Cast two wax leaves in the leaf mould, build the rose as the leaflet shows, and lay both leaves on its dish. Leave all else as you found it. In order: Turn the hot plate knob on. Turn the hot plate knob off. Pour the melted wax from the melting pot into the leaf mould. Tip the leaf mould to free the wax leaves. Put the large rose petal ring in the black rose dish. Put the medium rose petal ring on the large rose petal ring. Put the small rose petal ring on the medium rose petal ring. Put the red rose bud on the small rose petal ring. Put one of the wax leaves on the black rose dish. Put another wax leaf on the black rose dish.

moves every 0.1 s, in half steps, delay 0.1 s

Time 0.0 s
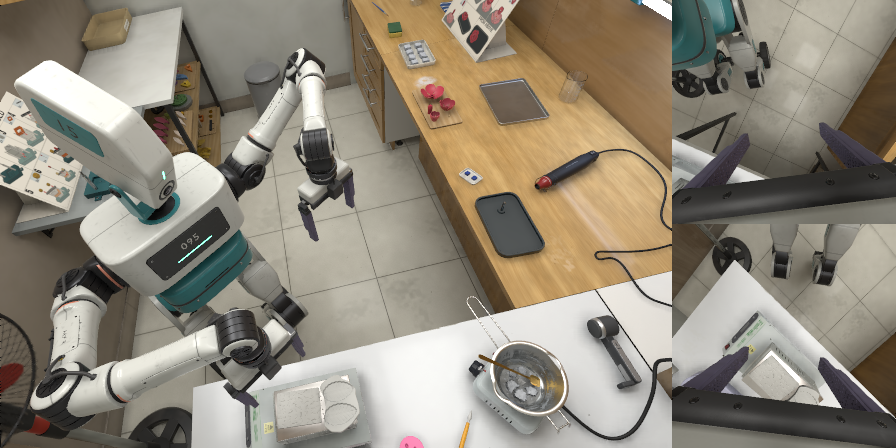C553 R446710306500600500568500573128e375653285 L477698400500600500568500573128e466633475

hold
B500500502
B500500508
B500500517
B500500526
R501500502 B500500534
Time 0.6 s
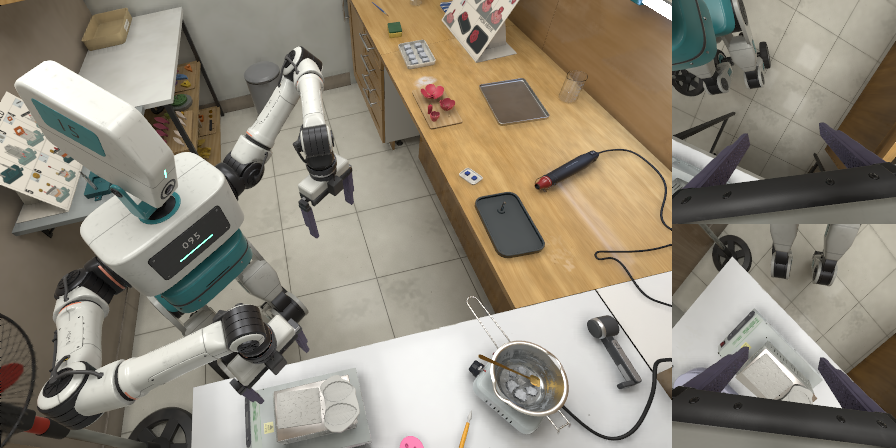C553 R451710309500600500564500577128e380653286 L477698405500600500564500576128e462633479

L501500502 B500500541
B500500548
B500500555
R501500502 L498500501 B500500561
B500500567
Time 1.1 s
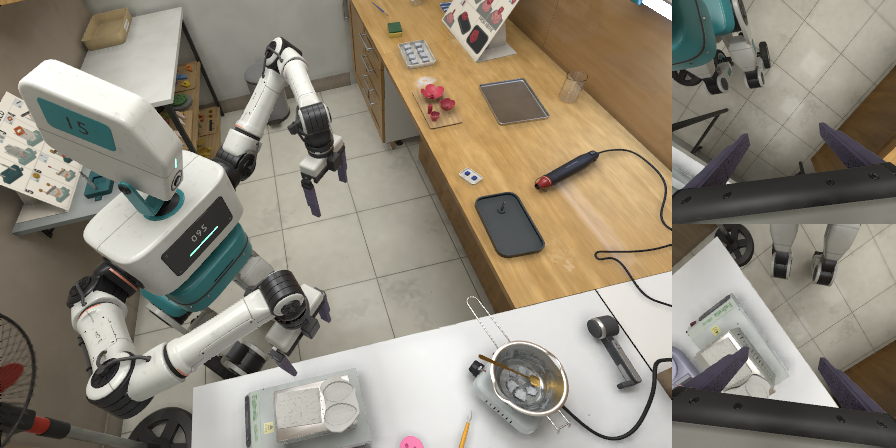C553 R467710328500600500548500588128e402653291 L474698427500600500548500587128e445633497

B500500571
B500500574
B500500577
B500500580
B500500581
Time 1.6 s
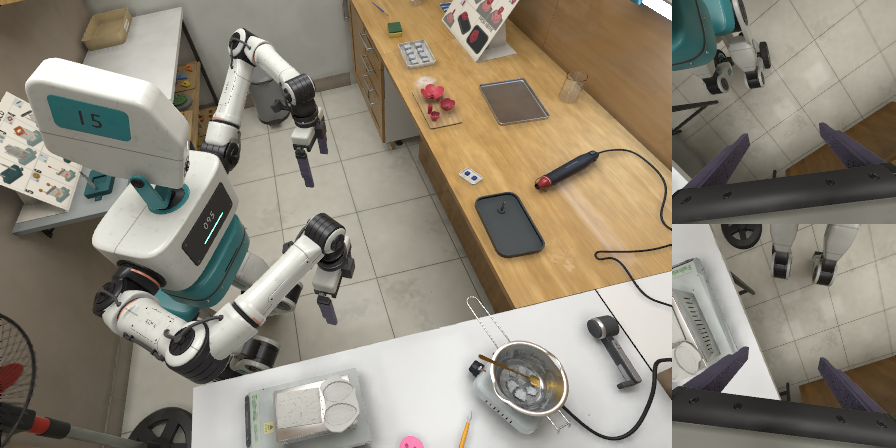C553 R483710360500600500521500598128e432653306 L461698456500600500521500598128e414633515

B500500581
B500500580
B500500579
B500500577
B500500573
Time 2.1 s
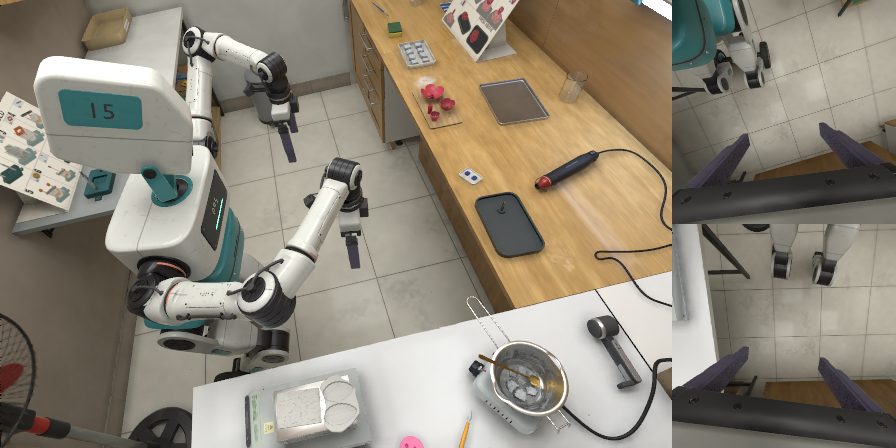C553 R490710393500600500493500600128e453653325 L442698480500600500494500600128e384633523

B500500569
B500500564
B500500558
B500500552
B500500545
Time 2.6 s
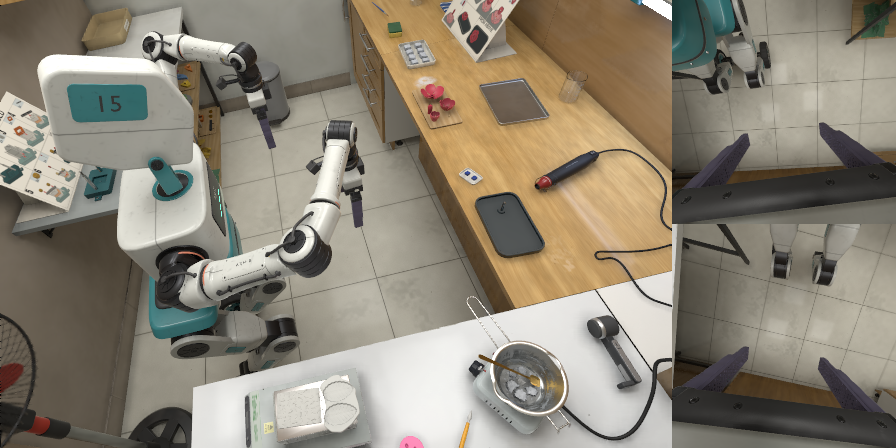C553 R488710424500600500469500595128e470653349 L420698496500600500469500595128e352633524

B500500538
R502500499 B500500530
B500500522
R501500497 L502500499 B500500513
R501500497 B501500505
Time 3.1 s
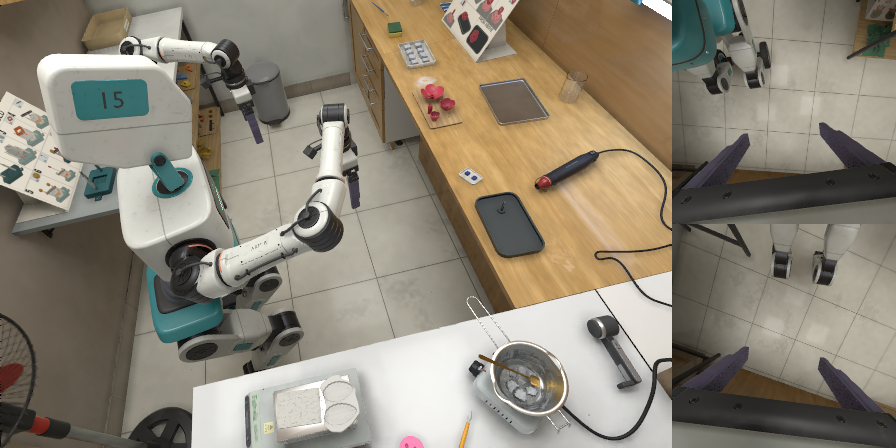C553 R484710438500600500458500591128e476653364 L408698502500600500458500591128e336633521

B505500501
B514500500
B525500500
B535500500
B543500500
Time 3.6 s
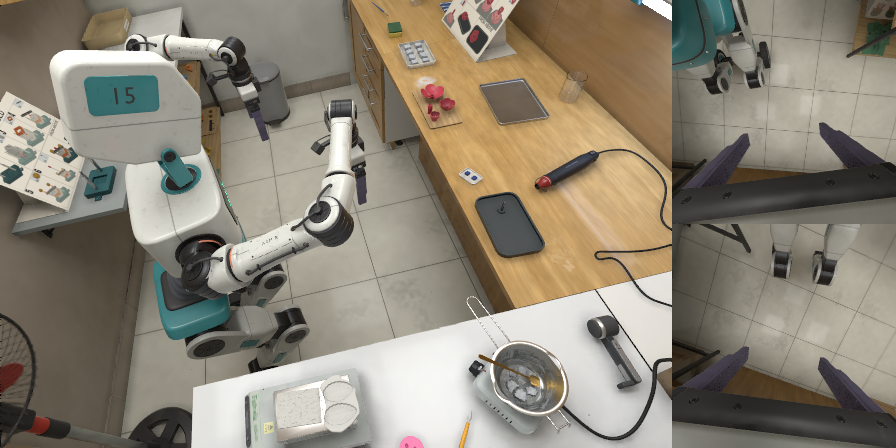C553 R491710441500600500457500590128e481653367 L415698505500600500458500591128e340633523

B550500500
B556500500
B561500500
B565500500
B567500500
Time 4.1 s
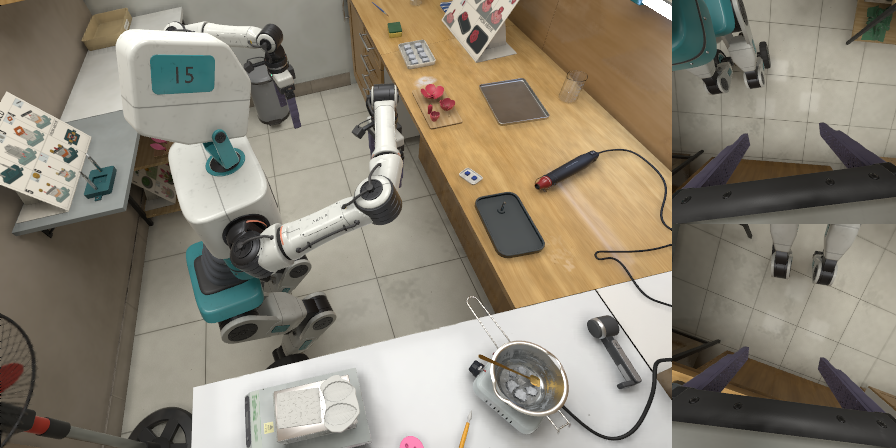C553 R519710454500600500457500591128e507653379 L442698518500600500458500591128e366633535

B567500500
B565500500
L500500500 B562500500
B558500500
B553500500
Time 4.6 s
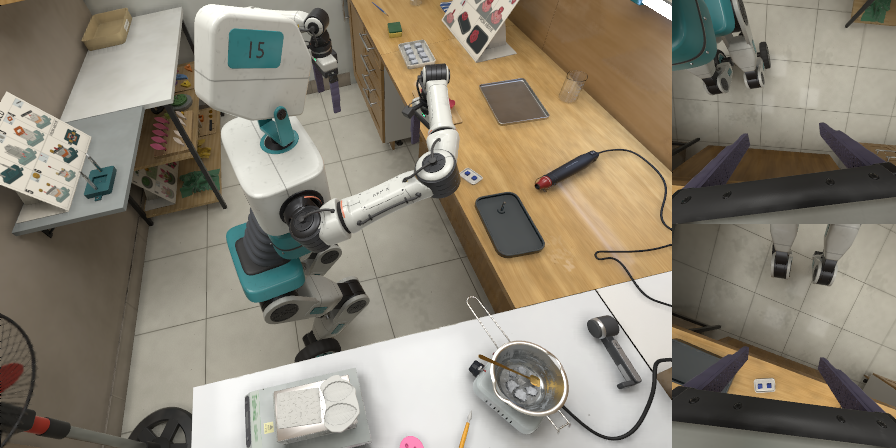C553 R554710471500600500457500591128e546653397 L478698535500600500458500591128e405633553

B545500500
B537500500
B528500500
B518500500
B508500499
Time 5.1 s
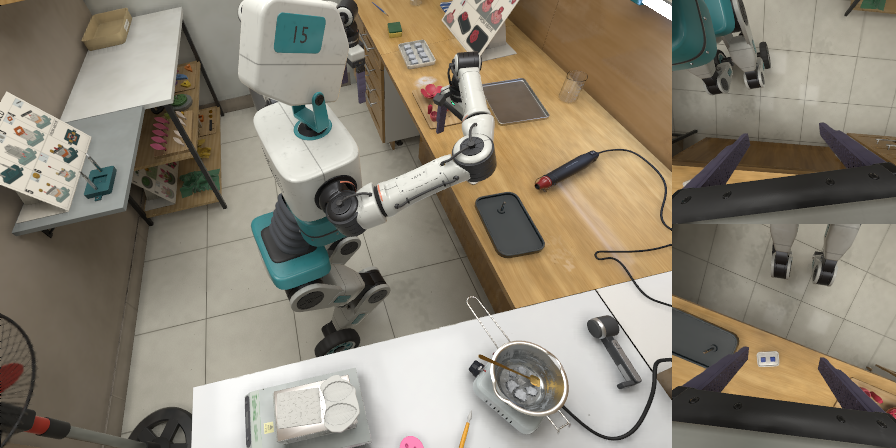C553 R571710479500600500457500591128e561653404 L494698543500600500458500591128e420633560

B501500497
B499500493
B500500486
B501500479
L502500499 B500500473
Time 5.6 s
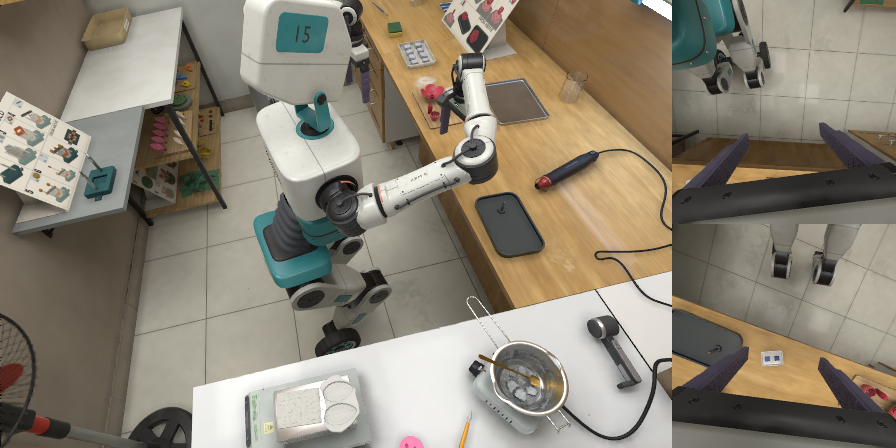C553 R572710475500600500460500592128e562653402 L498698542500600500461500592128e425633562

B500500467
R499500498 B500500461
L503500501 B501500456
B500500451
R502500499 B500500445
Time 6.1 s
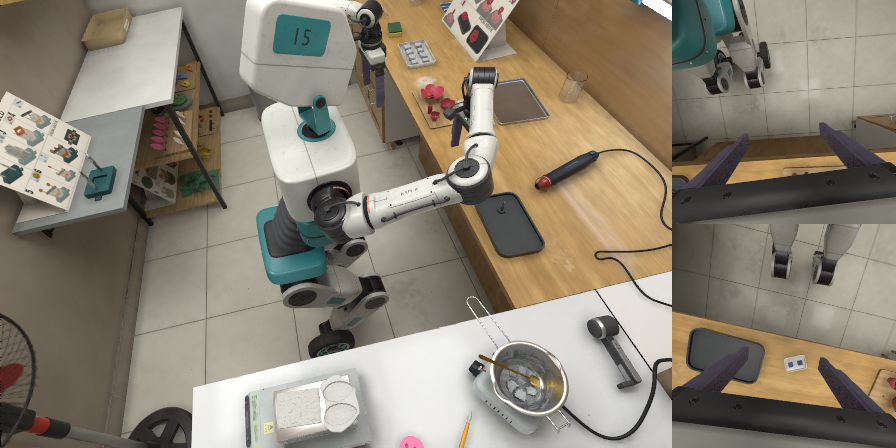C553 R576710458500600500474500597128e556653388 L513698534500600500474500597128e441633564

B500500440
B500500436
B500500432
R497500499 B500500429
R499500498 B500500426
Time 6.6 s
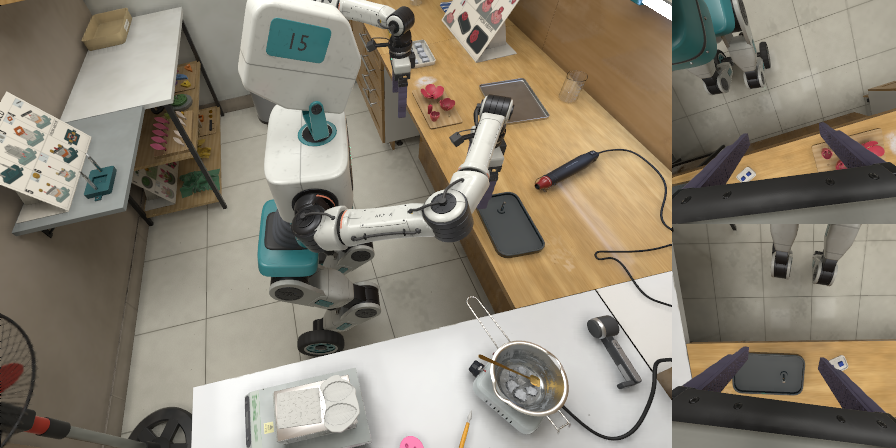C553 R577710427500600500498500600128e541653366 L533698517500600500498500600128e471633564

B500500423
B500500420
L501500497 B500500419
B500500418
L500500500 B500500417
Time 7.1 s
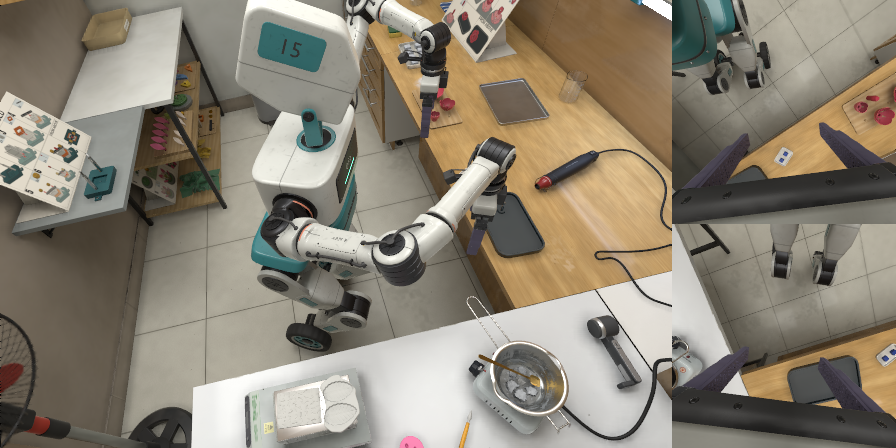C553 R567710391500600500528500596128e514653343 L553698489500600500528500596128e507632553

B500500416
B500500417
B500500418
B500500419
B500500420
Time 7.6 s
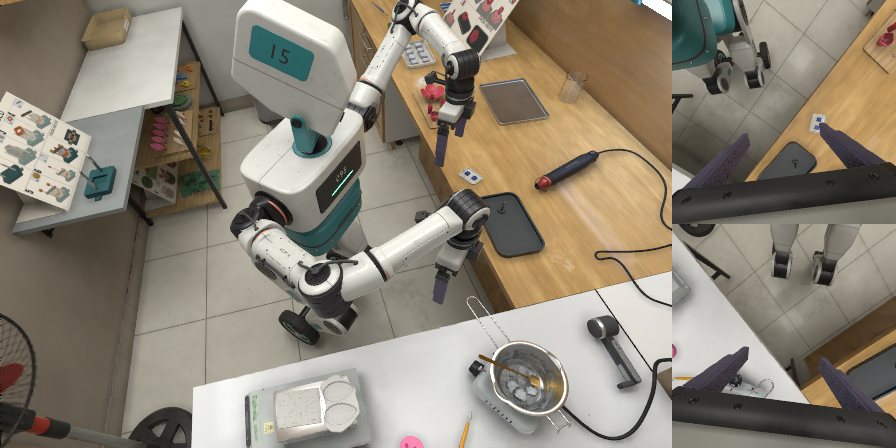C553 R545710358500600500557500582128e480653329 L563698456500600500557500582128e539632531

B500500422
B500500425
B500500429
B500500432
B500500436
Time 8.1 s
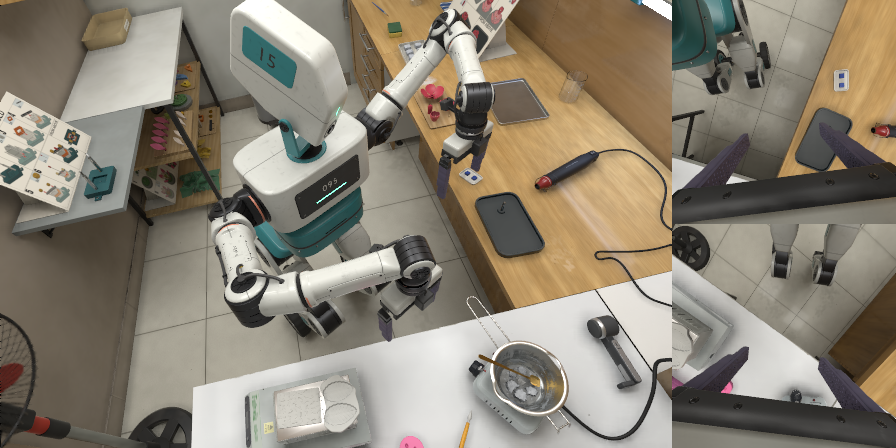C553 R518710335500600500578500562128e447653326 L563698424500600500578500562128e562632502

B500500440
B500500445
R501500502 B500500450
L501500502 B500500456
B500500461
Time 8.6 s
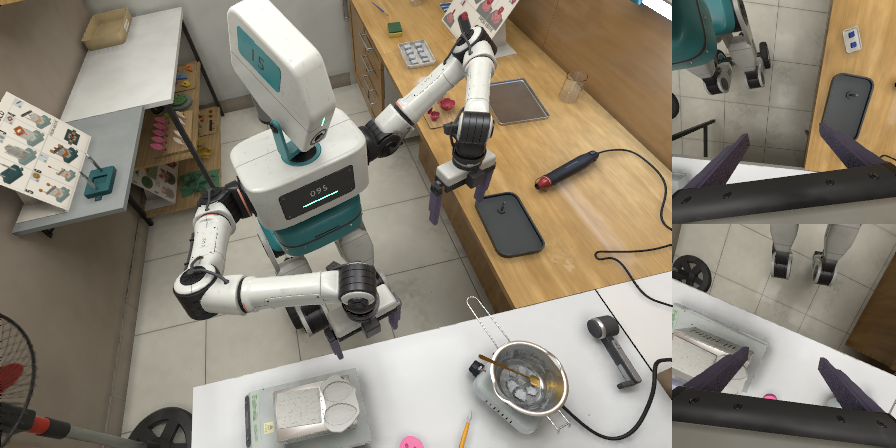C553 R492710323500600500590500543128e418653332 L556698399500600500590500543128e574632472

B500500467
B500500473
B500500479
B500500485
R503500501 L501500502 B500500491
